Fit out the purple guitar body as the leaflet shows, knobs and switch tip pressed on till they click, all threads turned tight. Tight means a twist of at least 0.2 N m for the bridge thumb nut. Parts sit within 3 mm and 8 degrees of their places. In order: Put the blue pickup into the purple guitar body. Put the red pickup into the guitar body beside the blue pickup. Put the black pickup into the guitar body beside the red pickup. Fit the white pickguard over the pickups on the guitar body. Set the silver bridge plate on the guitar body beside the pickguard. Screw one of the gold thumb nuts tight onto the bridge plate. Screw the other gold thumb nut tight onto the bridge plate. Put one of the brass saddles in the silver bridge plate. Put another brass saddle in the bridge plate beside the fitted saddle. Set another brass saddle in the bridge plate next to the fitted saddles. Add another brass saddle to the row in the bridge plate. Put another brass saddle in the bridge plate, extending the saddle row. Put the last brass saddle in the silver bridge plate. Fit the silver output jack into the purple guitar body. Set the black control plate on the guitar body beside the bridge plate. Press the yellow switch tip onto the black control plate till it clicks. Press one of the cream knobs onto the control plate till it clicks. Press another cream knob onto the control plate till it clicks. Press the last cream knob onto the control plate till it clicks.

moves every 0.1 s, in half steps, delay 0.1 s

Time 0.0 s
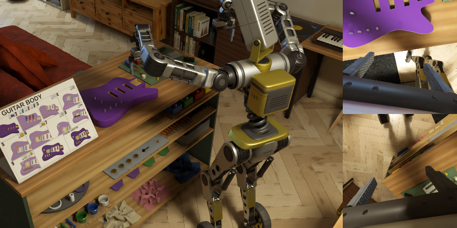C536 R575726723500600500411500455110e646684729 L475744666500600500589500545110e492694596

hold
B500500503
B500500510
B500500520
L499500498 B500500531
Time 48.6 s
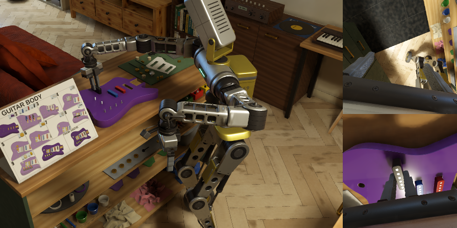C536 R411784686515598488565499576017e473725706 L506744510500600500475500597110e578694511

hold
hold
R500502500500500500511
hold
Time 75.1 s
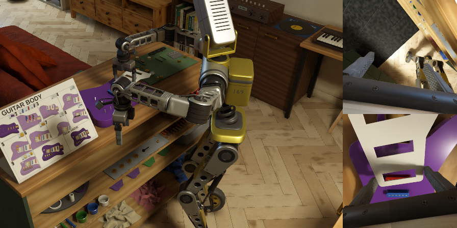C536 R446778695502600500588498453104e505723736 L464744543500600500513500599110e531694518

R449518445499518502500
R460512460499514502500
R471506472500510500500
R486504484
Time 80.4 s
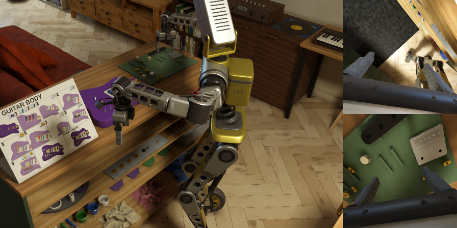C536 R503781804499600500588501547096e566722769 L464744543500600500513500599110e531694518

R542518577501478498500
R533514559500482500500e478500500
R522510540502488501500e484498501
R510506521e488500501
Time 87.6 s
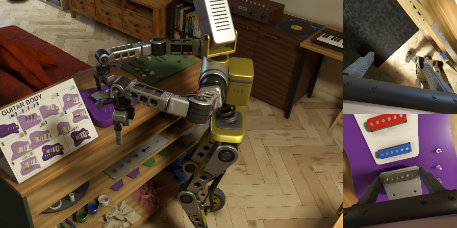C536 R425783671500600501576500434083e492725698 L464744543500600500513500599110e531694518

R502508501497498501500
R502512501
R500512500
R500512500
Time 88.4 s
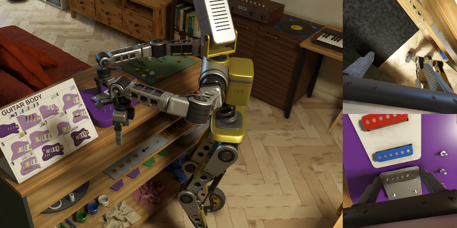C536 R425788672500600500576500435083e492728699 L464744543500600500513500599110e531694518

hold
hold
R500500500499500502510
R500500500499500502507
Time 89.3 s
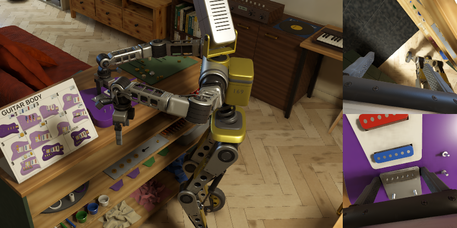C536 R425789672499600499576500435090e492728700 L464744543500600500513500599110e531694518

R502464501501500498497
R505448507500496500500
R512442517500490500488
R526452538500480500500
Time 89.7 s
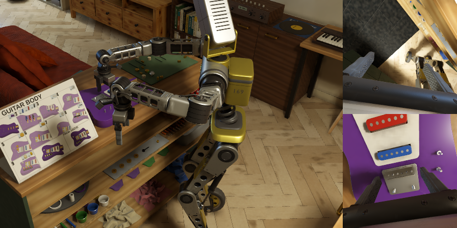C536 R426782672499600500577501436087e492725702 L464744543500600500513500599110e531694518

R538466553500470500487
R545476563501464498500
R545478563501464498491
R547480564501464498500
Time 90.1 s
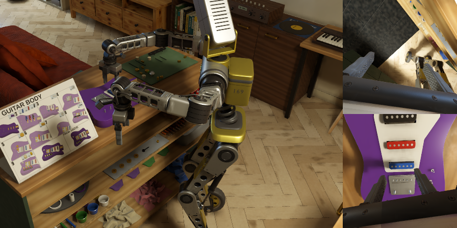C536 R433773683499600500588501453062e496721719 L464744543500600500513500599110e531694518

R547484564498464499493
R546488565498464499500
R546492565501464498495
R546494565501464498500
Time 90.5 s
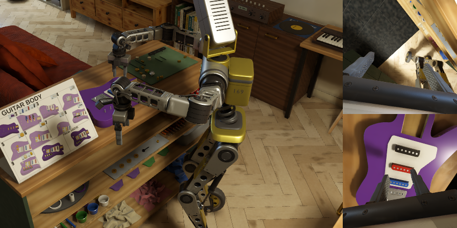C536 R443770697499600499598501479046e505720736 L464744543500600500513500599110e531694518

R546496565501464498497
R547496566501464498500
R547498566500464500500
R547500566500464500500
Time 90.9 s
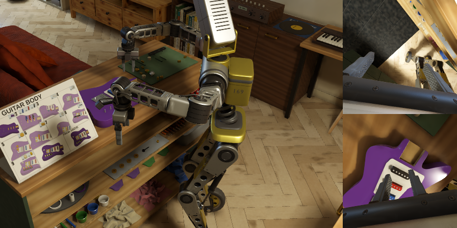C536 R454769712500600500600500507038e515720749 L464744543500600500513500599110e531694518

R547500564501464498500
R542500559501466498500e553494533
R537500552500470500500
R529500541500478500500
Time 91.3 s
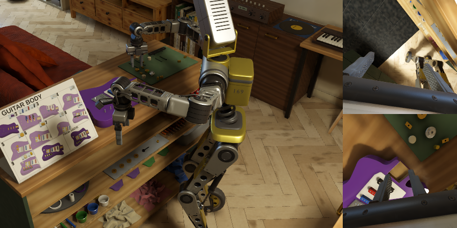C536 R464769726500600500594500534038e528720758 L464744543500600500513500599110e531694518

R519500530501486498500
R509500513501492498500
R503500504
hold
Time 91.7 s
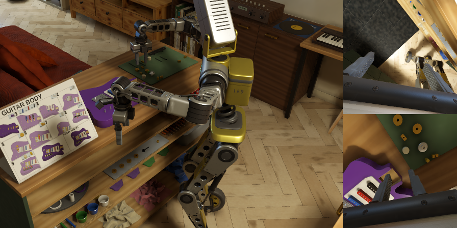C536 R468769732500600500589500545038e534720762 L464744543500600500513500599110e531694518

hold
B500500501
B500500503
B500500505
B500500507
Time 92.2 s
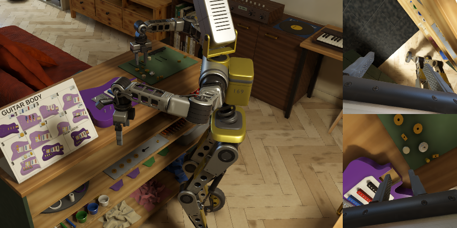C536 R468769732500600500589500546038e533720761 L464744542500600500512500599110e532694518

B500500510
B500500512
B500500514
B500500515
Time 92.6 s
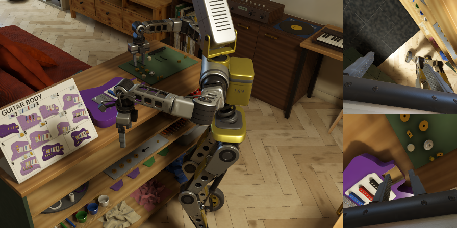C536 R465769729500600500587500549038e530720760 L467744539500600500509500600110e535694516

B500500516
B500500516
B500500516
B500500516
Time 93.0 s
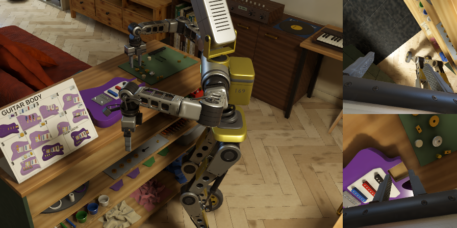C536 R460768723500600500585500553038e524720758 L472744534500600500504500600110e541694515

B500500515
B500500514
B500500512
B500500510
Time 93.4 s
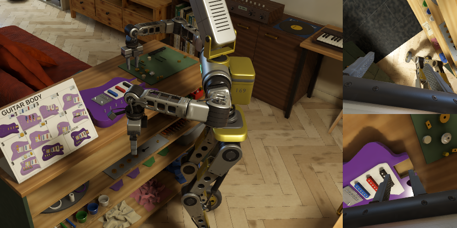C536 R457768718500600500582500557038e518720756 L477744529500600500499500600110e547694514

B500500508
B500500505
B500500503
hold
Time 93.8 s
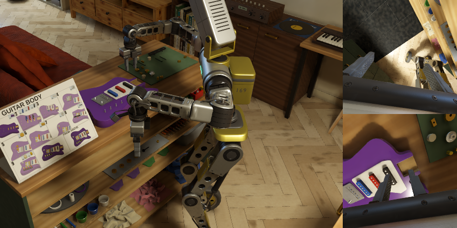C536 R455768716500600500581500558038e515720754 L480744527500600500497500600110e550694513

hold
B500500501
hold
B500500502
B500500503
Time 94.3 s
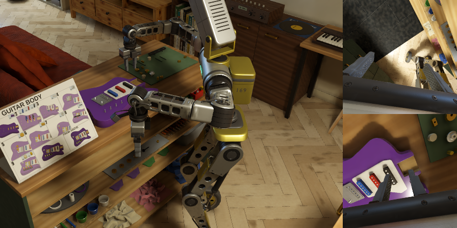C536 R455768715500600500581500559038e515720754 L480744527500600500497500600110e551694513

B500500504
B500500504
B500500505
B500500505
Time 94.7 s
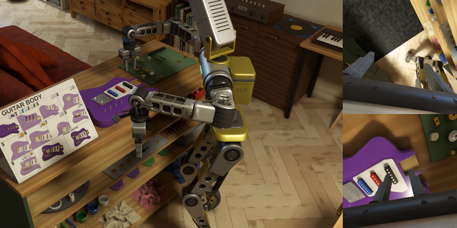C536 R454768714500600500580500560038e514720753 L481744526500600500496500600110e552694513

B500500506
B500500506
B500500506
B500500507
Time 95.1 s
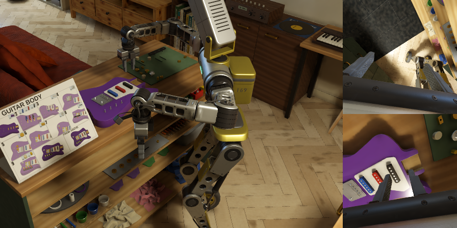C536 R452769712500600500579500561038e512720752 L483744524500600500494500600110e554694512

B500500507
B500500507
B500500508
B500500509
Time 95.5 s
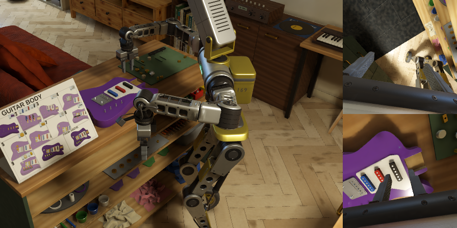C536 R451768709500600500578500563038e509720751 L485744523500600500492500600110e557694512

B500500508
B500500508
B500500509
B500500509
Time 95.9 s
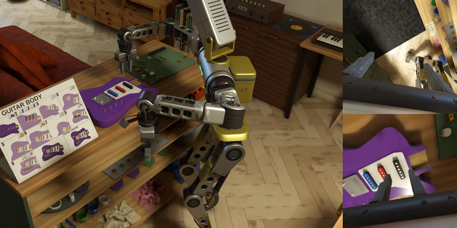C536 R449769706500600500576500565038e506720749 L488744520500600500489500599110e560694512

B500500509
B500500509
B500500509
B500500508
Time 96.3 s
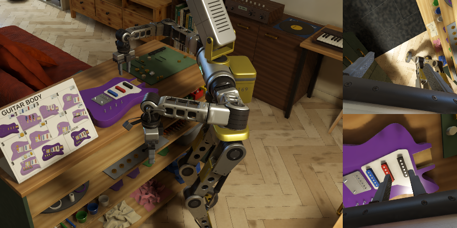C536 R447769703500600500574500567038e503720748 L492744518500600500487500599110e564694511

B500500508
B500500508
B500500509
B500500508
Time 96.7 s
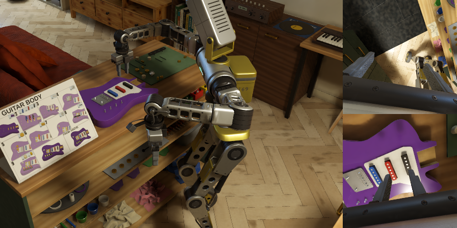C536 R446769699500600500573500569038e500720746 L495744516500600500484500599110e567694511

B500500508
B500500507
B500500507
B500500507
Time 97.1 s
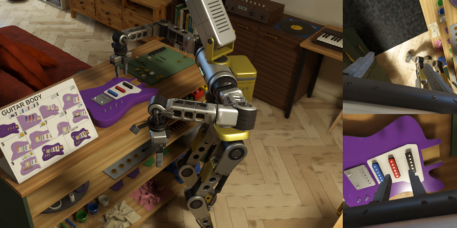C536 R444769696500600500571500570038e498720744 L498744514500600500482500598110e570694511

B500500507
B500500506
B500500505
B500500505
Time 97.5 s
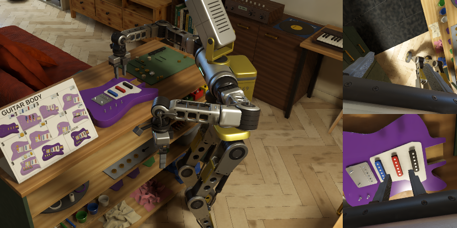C536 R443768694500600500570500572038e496720742 L500744513500600500480500598110e573694511

B500500505
B500500504
B500500503
B500500503
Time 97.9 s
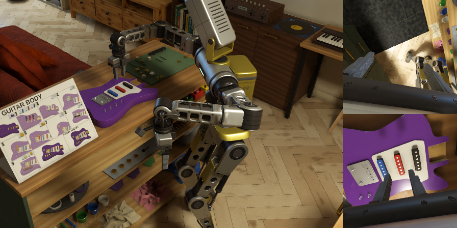C536 R442768692500600500569500573038e494720741 L502744512500600500478500598110e574694511

B500500503
hold
hold
B500500501
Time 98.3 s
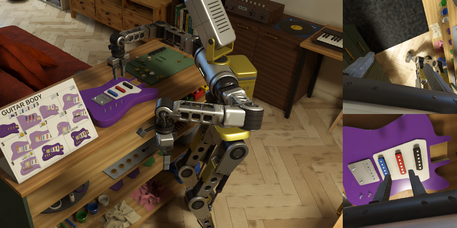C536 R442768691500600500568500573038e493720741 L503744511500600500478500597110e575694511

B500500502
B500500505
B500500506
hold
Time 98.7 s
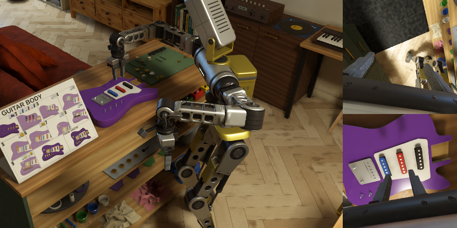C536 R441769690500600500567500574038e493720740 L505744511500600500477500597110e576694511

hold
hold
R504504513500494500500
R507506529500488500500
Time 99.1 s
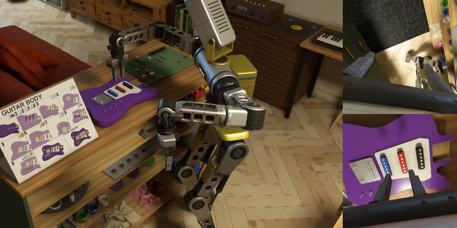C536 R441769689500600500567500575038e492720740 L505744510500600500476500597110e577694511

R511510544500480500500
R514514557500472500500
R520516569500468500500
R521516576500466500500
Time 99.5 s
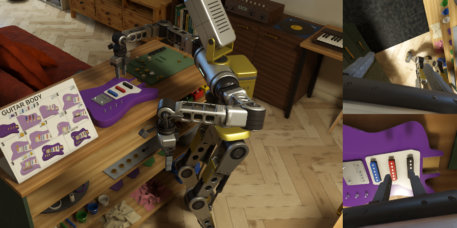C536 R444771700500600500553500585038e498721745 L505744510500600500476500597110e577694511

R521518579500464500500
R519520577500462500500
R519518577500462500500
R521518579500464500500
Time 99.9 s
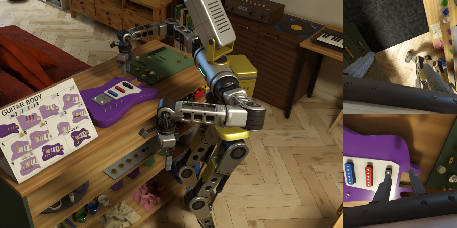C536 R448775717500600500527500596038e509721753 L505744510500600500476500597110e577694511

R521518579500464500500
R522518577500464500500
R519518577500464500500
R521518579500462500500
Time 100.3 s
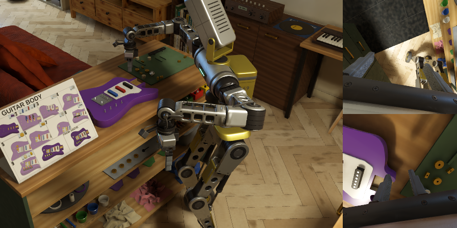C536 R453779735500600500500500600038e520721758 L505744510500600500476500597110e577694511

R521518579500462500500
R521518576500464500500
R518518570500466500500
R517516563501470499500
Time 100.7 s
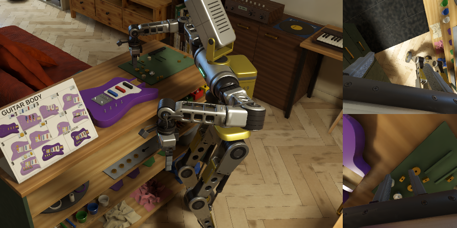C536 R457783752500600499473501596038e528720761 L505744510500600500476500597110e577694511

R512512549501478499500
R508508533500484500500
R504502516
R501500504
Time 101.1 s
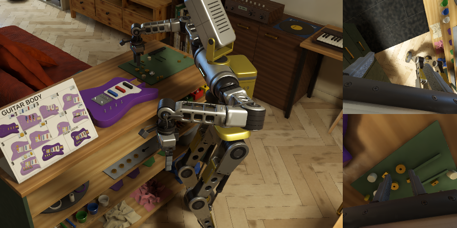C536 R460786762500600500458501591038e531720762 L505744510500600500476500597110e577694511

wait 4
R499500499
hold
hold
hold
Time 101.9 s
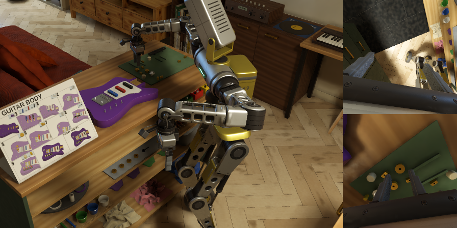C536 R460786762500600500458500591038e531720762 L505744510500600500476500597110e577694511

R500500500500494500500
R500502500500486500500
R500504500500480500500
R500504500500474500500
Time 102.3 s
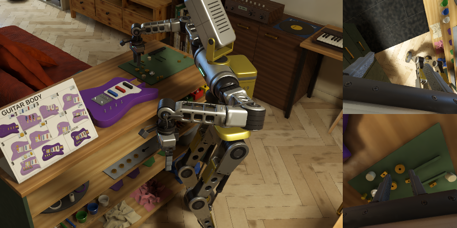C536 R460786762500600500452500588038e531720762 L505744510500600500476500597110e577694511

R500504500500470500500
R500504500500466500500
R500506500500466500500
R499506499500466500500
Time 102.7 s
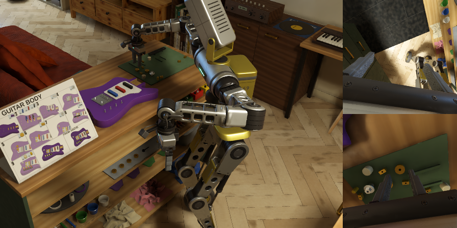C536 R460787762500600500432500574038e531720762 L505744510500600500476500597110e577694511

R500506500500468500500
R500508500500474500500
R500522500500486500500
R500538500500494500500
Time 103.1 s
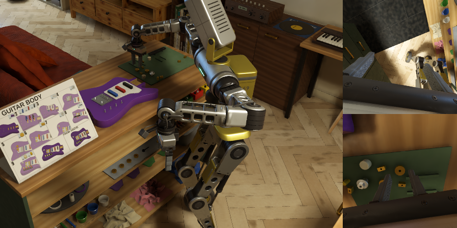C536 R459789761500600500418500557038e530720762 L505744510500600500476500597110e577694511

R500540500
R500532500
R500518500
R500506500
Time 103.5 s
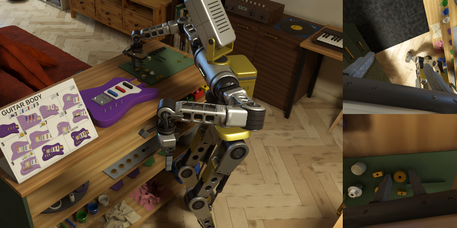C536 R459796761500600500417500556038e528721761 L505744510500600500476500597110e577694511

hold
R500500500500500500462
hold
hold
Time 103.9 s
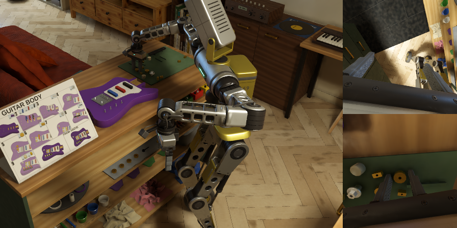C536 R459797761500600500417500556025e528721761 L505744510500600500476500597110e577694511

hold
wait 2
R500482500
R499464499
R495448491500496500500
